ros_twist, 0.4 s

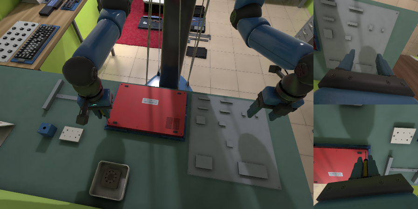R 542 -210 99, 0 0 -100, 23 -97 0, 18. L 472 337 136, 0 1 -100, 0 100 1, 63. Base. Camera 789 14 633, -51 -7 -86, -16 99 2

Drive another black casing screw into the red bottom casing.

right_twist: {linear: {x: 0.000, y: 0.000, z: 0.012}, angular: {x: 0.00, y: 0.00, z: 0.75}}
right_gripper: {position: 0.000}
left_twist: {linear: {x: 0.000, y: 0.000, z: 0.000}, angular: {x: 0.00, y: 0.00, z: 0.00}}
left_gripper: {position: 0.063}
cmd_vel: {linear: {x: 0.000, y: 0.000}, angular: {z: 0.000}}
